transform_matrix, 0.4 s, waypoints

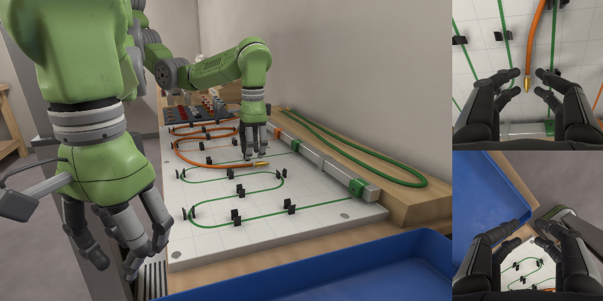R 87 -574 77, 0 0 -100, -78 62 0, 24, tips 18 -20 147, 18 19 147, -18 20 147, -18 -20 147. L 385 -223 17, -1 -1 -100, 11 99 -1, 24, tips 19 20 147, 18 -20 147, -18 -20 147, -18 20 147. Base. Camera 150 -815 299, 24 89 -40, 96 -27 -3
right matrix: -0.624 -0.781 0.002 0.087 -0.781 0.624 -0.001 -0.574 0.000 -0.002 -1.000 0.077; gripper: 0.024; thumb: 0.018 -0.020 0.147; index: 0.018 0.019 0.147; middle: -0.018 0.020 0.147; ring: -0.018 -0.020 0.147
left matrix: -0.993 0.115 -0.006 0.385 0.115 0.993 -0.007 -0.223 0.005 -0.007 -1.000 0.017; gripper: 0.024; thumb: 0.019 0.020 0.147; index: 0.018 -0.020 0.147; middle: -0.018 -0.020 0.147; ring: -0.018 0.020 0.147
base: 0.000 0.000 0.000

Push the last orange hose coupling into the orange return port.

right gripper: 0.025; index: 0.018 0.020 0.147
left matrix: -0.991 0.135 -0.004 0.383 0.135 0.991 -0.006 -0.222 0.004 -0.006 -1.000 -0.016; gripper: 0.018; thumb: 0.019 0.016 0.147; index: 0.018 -0.016 0.147; middle: -0.018 -0.016 0.147; ring: -0.018 0.015 0.147
